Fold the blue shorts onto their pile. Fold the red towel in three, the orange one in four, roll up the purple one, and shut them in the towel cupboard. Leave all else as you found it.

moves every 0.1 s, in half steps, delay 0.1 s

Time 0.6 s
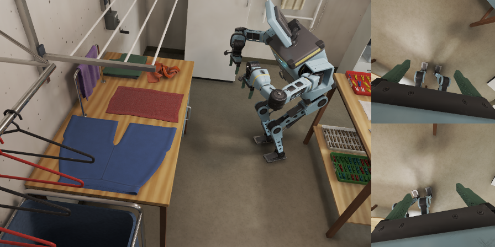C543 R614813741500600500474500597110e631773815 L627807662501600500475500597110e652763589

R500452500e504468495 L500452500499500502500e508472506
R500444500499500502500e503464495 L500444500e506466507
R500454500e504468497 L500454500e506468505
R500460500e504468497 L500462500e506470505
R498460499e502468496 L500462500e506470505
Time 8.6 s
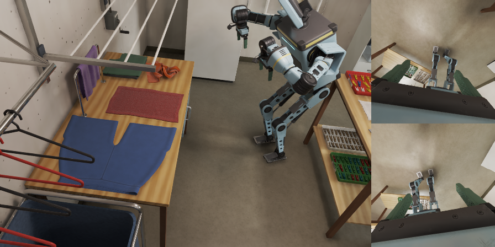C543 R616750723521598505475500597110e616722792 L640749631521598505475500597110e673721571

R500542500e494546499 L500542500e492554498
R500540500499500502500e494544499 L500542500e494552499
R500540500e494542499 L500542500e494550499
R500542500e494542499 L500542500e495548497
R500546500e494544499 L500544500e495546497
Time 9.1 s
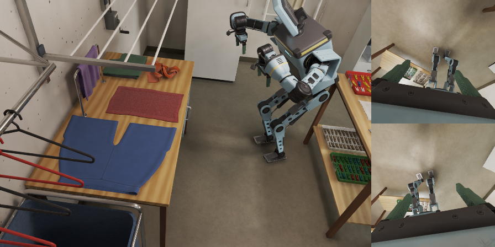C543 R616761724521598505475500597110e614735792 L640761631521598505475500597110e671735571

R500546500e494546499 L500544500e495546496
R500544500e494546499 L500544500499500502500e495546496
R500540500e493544497 L500540500e495544497
R500532500e493538497 L500532500e495538497
R500522500e493528497 L500522500e495528497
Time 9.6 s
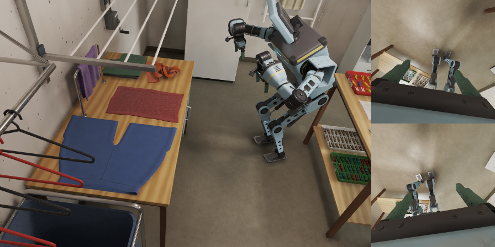C543 R616773724521598505475501597110e612747792 L640772631521598505475501597110e670748570

R502510501501500503500 Le496516498
hold
hold
hold
hold
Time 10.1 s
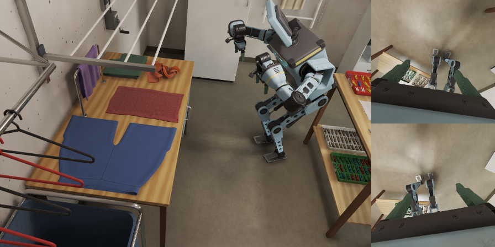C543 R616774724519598505475500597110e612751791 L640774631520598505475500597110e669751570

hold
hold
B501502500
B503504499
B504506498
B505507498
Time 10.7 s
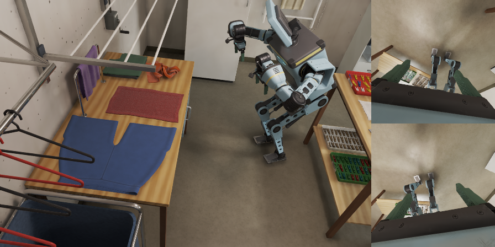C543 R616774723520598505475500597110e611751791 L639774630520598505475501597110e669751569

B506509498
B507511497
B508513496
B509515496
B511516496
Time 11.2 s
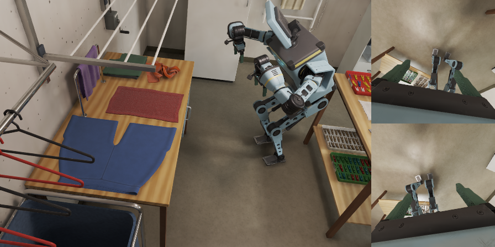C543 R614775717520598505476500597110e610751786 L636774625521598505476501597110e665751564

B512518495
B513520495
B514521494
B515522494
B516524494
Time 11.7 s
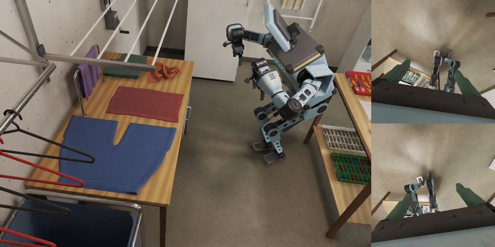C543 R610774708520598505478500598110e608751777 L631774615521598504478500598110e659751554

B517526493
R499500497 B518527493
B519529492
B519530492
B520531492
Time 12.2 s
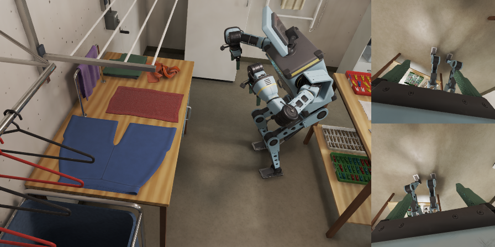C543 R604775694520598504481500598110e604751764 L622774601521598503481501598110e649751539

B521532491
B522533491
B523534491
B524535491
B524536490
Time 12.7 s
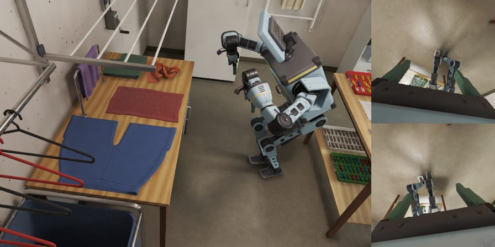C543 R597775678520598503484500599110e599751748 L612774584521598503484501599110e637751522

B525537490
B525538490
B525539490
B526539489
B526539489
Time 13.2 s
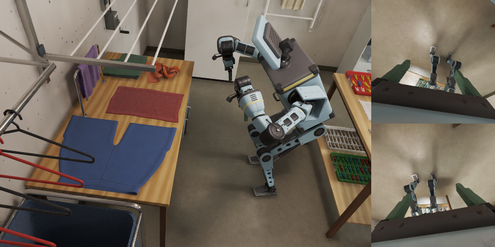C543 R588775660520598503488500599110e593751729 L599774565521598502488501599110e622751503

B526540489
B527540489
B527540489
B527541490
B527541489
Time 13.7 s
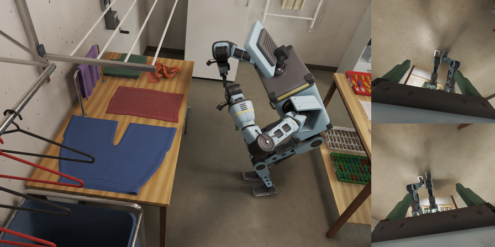C543 R577775641520598502492500600110e585751710 L585774546521598501492501600110e605751483

B527541489
B527541489
B527540489
B527540489
B527540489
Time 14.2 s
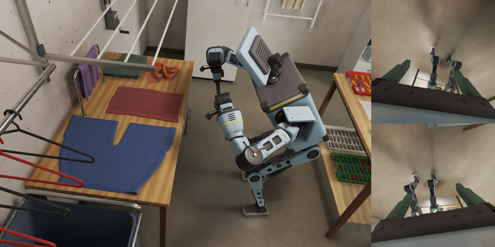C543 R566775622520598501496500600110e577751691 L570774527521598500496501600110e587751463

B526540489
B526540490
B526539490
B525538490
B525537490
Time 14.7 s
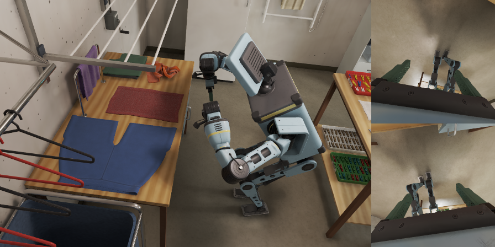C543 R554775604520598500500500600110e568751673 L554774509521598499500501600110e569751444

B524536490
B523535490
B523535491
B523534491
B522533491
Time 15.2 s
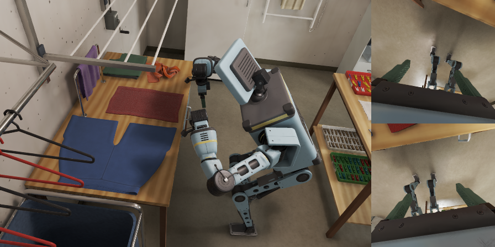C543 R543775588520598499504500600110e559751656 L540774493521598499504501600110e551751428

B521531491
B519530492
B519529493
B518528493
B517526493
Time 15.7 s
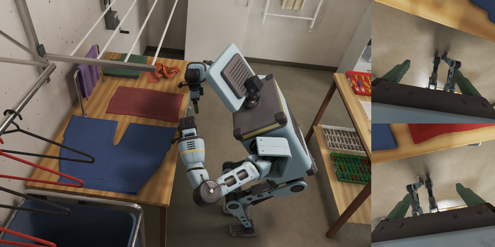C543 R533775575520598499507500600110e551751642 L526774480521598498507501600110e536751414

B516525493
B516523494
B515522494
B513520494
B512519495
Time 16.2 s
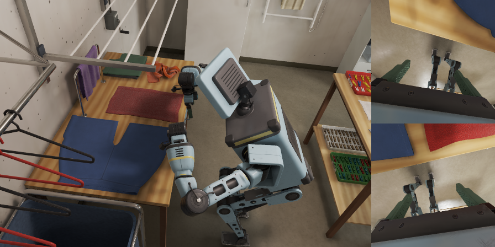C543 R525775566520598498509500600110e544751632 L516774471521598498509501600110e524751404

B511517496
B510515496
B509513496
B508512497
B506510497
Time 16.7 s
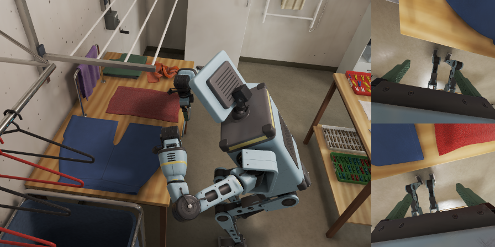C543 R519775559520598498511500599110e540751625 L509774465521598497511501599110e515751398

B505508498
B504506498
B503504499
B502503499
hold
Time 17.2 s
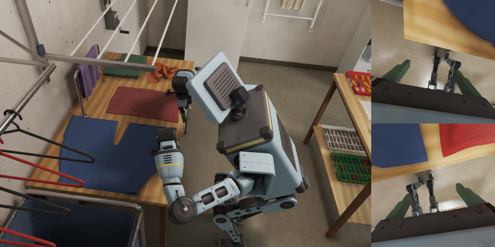C543 R517775557520598498512500599110e538751622 L506774462521598497511501599110e511751395

hold
hold
R465492490502500514490e493474492 L464492501502500514490e503478495
R426484478502500528480e487448485 L428486503504500529480e506454492
R411480473504500533500e487438481 L413482501503500535500e508444493
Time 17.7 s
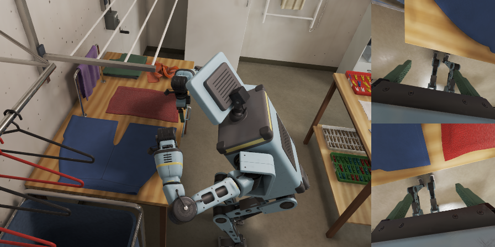C543 R512774555513599499512500599100e537749621 L501773462514599498511500599097e511750394

R412482476503500535487e490440480 L412480503503500535489e510446494
R412482476503500535500e492442479 L412480503503502535500e510448494
R410480475503500535490e490454475 L412480503503502537490e506462496
R410478475503500537500 L412480503503500537500e503484499
R410478475503500537490 L413478506505500536490e498494504
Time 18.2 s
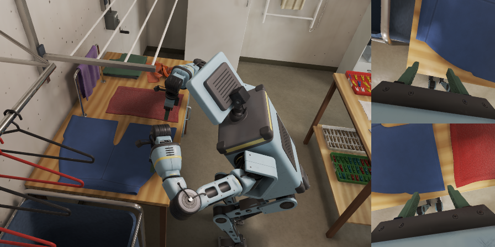C543 R488768549482598503512500599070e533734614 L478768463482598501512501599070e513736393

R411480478503500535500e488494483 L413478506505500536500e498500504
R417478479504500533500 L419480504504500533500e499498502
R448486484503500521500e489494481 L451488501501500521500e499502502
Re496498494 L482494500500500509500
hold
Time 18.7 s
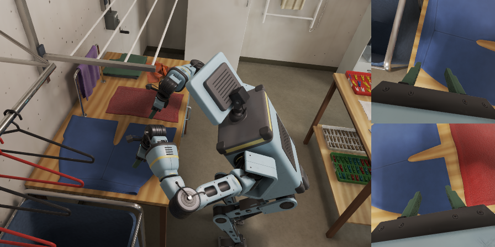C543 R469764544458591505512500599060e529731607 L459764464459591505512500599060e513736394

hold
hold
hold
R466514511499500502500 L473514510501500503500
R433528519499500506500 L447530519501502507500
R418538523501502507500 L434538522501502507500
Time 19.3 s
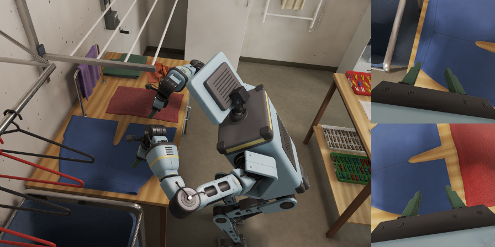C543 R467765545457590505512500599060e528732607 L458765465457590505512500599060e512736395

R419534522500500509497 L434534522501500507497
R421532522500500509500e491516487 L435532520500500509497e480514533
R420532524500500509500 L437534521500500509500e483512532
R421532522500500509500 L435532520500500509500e485514533
R421534522500500509500 L435532520503500508500e483516536
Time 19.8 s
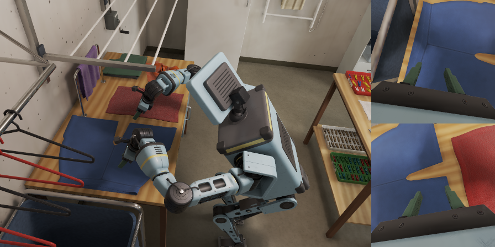C543 R445774551451587506512500599057e525738603 L440774471451587506512500599057e507741403

R421532522500500509500 L437534521503500508500
R428534521501500507500 L440532518501500507500
R453516511 L463518513
R483506503 L487506505
L500498500
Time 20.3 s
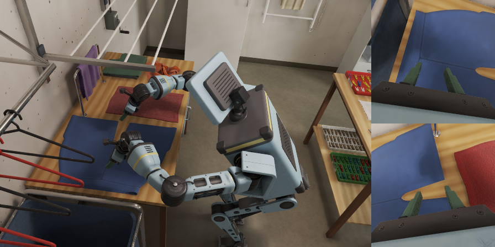C543 R427783557447584506512500599057e521743596 L425782476447584507512500599057e503746413

L503498499499500502500
L500500500
hold
B501500500
B507501500
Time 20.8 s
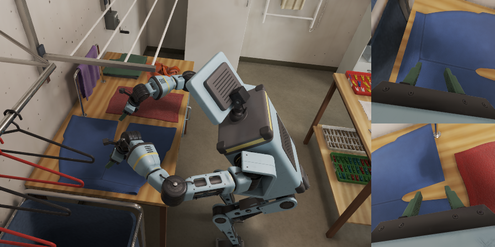C543 R427782557446584506512500599057e521743596 L425782476446584507512500599057e503746413

B519504500
B532506499
B544508499
B553510499
B559512499
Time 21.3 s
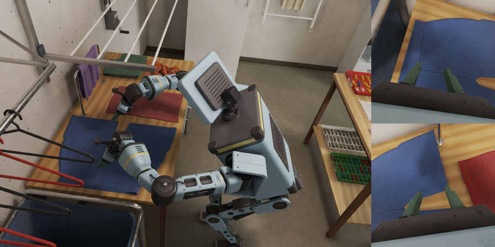C543 R415782556446584506512500599057e508743595 L412782476446584507512500599057e490746412

B561512499
B560511499
B557511499
B549510499
B539507500
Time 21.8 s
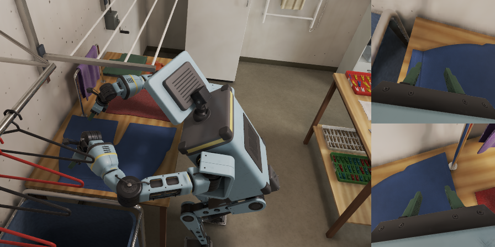C543 R382782554446584507512500599057e476743593 L379782474446584507513500599057e457746410

B527505500
B513503500
hold
hold
hold
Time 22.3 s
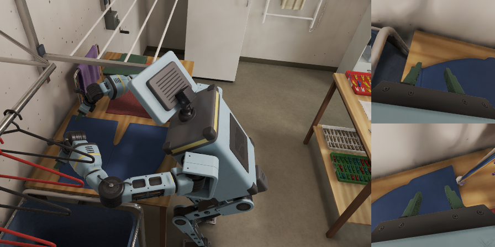C543 R369783553446584507513500599057e463743592 L366782473446584507513500599057e444746409

hold
hold
hold
hold
hold
R496504500 L500504500
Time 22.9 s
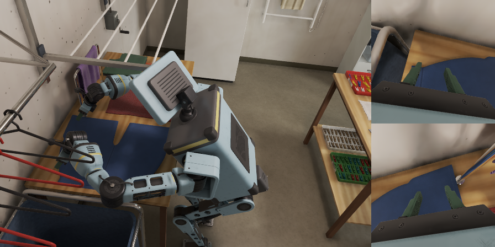C543 R369782553446584507513500599057e463743592 L367782473446584507513500599057e444746409

R472522502 L507522499
R445542505 L515542501
R432552503 L516552499
R436548505499498502500 L516550499500498500500
R461538504 L512540499
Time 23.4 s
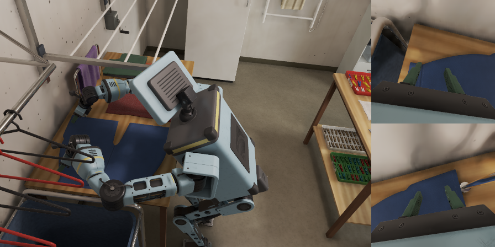C543 R360790554447584507512500599057e459747582 L369790473446584507513500599057e445749407

R486530502 L505530503
R497526501 L501526503
R499526502 L500526500
R500518500 L501518498
hold
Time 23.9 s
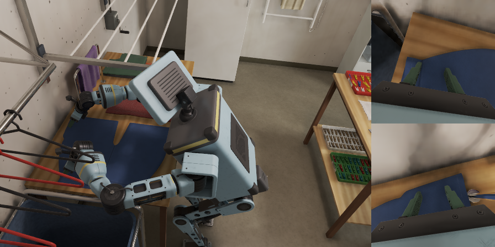C543 R355798555446584506511500599057e458752576 L371799473446584506512500599057e445754406

L500498500
hold
hold
R500502500 L499502502
R500504500 L499504502e499494502
L500504500
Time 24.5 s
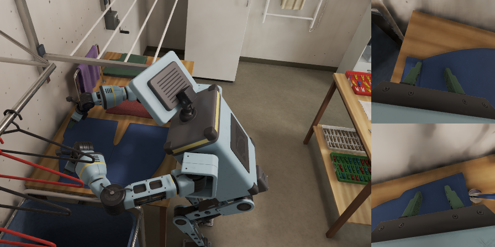C543 R355799555446584506512500599057e458753576 L371800473446584506512500599057e445755406

hold
hold
hold
R500504500 L500502500
L500504500
R500504500 L500504500
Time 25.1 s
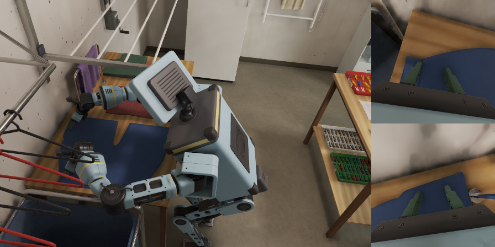C543 R355800555446584506512500599057e458753576 L371800473446584506512500599057e445754406

hold
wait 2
R500502500 L500502500
R500504500 L500504500
L500504500
hold
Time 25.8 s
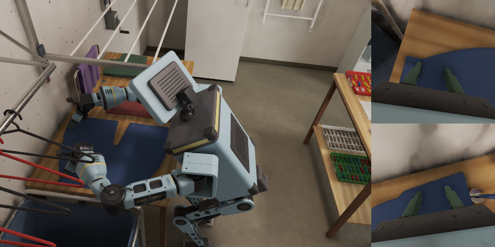C543 R355801555446584506512500599057e458753576 L371801473446584506512500599057e445754406

L500500500500500500497
L500500500500500500509
hold
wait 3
R500502500 L500502500
R500504500 L500504500
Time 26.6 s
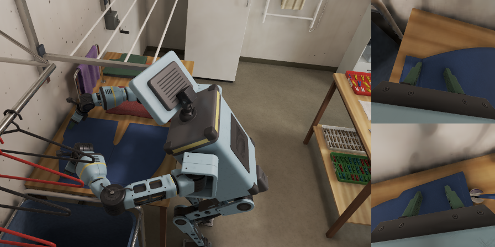C543 R355801555446584506512500599057e458753576 L371801473446584506512500599055e445755406

hold
hold
hold
R500502500 L500504500
R500504500 L500506500
hold
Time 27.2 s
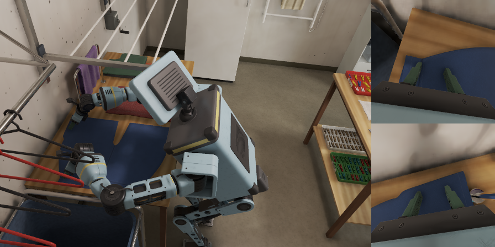C543 R355802555446584506511500599057e458754576 L371801473446584506512500599055e445755406

R497502501
hold
hold
R500502500
R500504500
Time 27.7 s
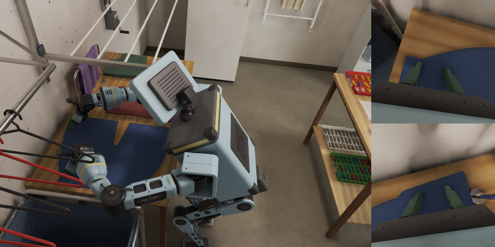C543 R355802555446584506511500599057e458754576 L371801473445584506512500599055e445755406

hold
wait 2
R500502500
R500504500
hold
R500502500500502500497
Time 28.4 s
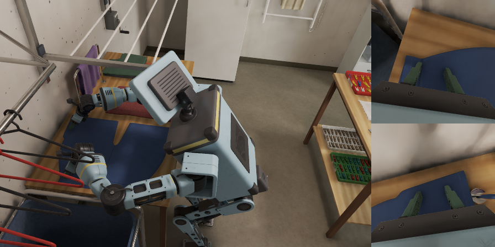C543 R355803555446584506511500599057e458754576 L371801473445584506512500599055e445755406

hold
hold
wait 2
R498504499
R498504499500498500503
R500504500
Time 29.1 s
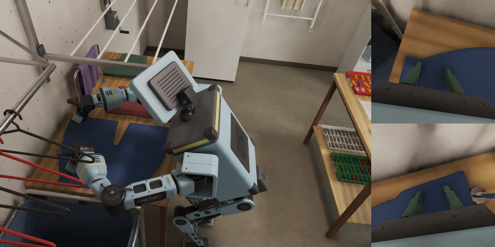C543 R355803555446584507512500599054e458755576 L371801473445584506512500599055e445755406

hold
R499504502500502500497
hold
R499504502501500498490
hold
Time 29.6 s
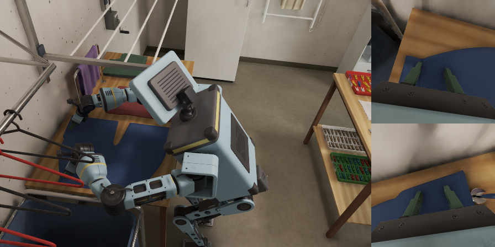C543 R355803555445583507512500599054e458755576 L371801473445584506512500599055e445755406

R499504497498500499510
hold
hold
R499504502
R499504502500500500490 L500506500501500498490
